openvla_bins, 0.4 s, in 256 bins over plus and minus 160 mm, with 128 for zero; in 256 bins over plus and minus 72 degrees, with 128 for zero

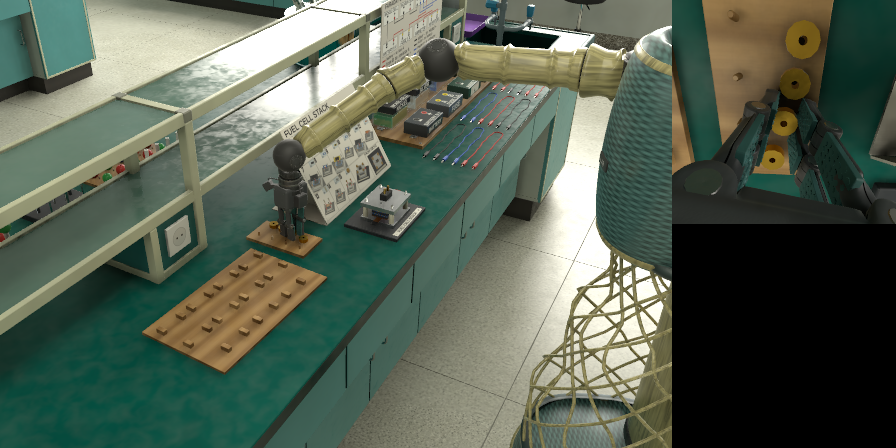R -122 17 1985, 0 85 53, 69 -38 61, 21. Base. Camera 1934, 0 -85 -53

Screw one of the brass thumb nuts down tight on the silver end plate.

130 80 98 128 127 127 38 128 128 128
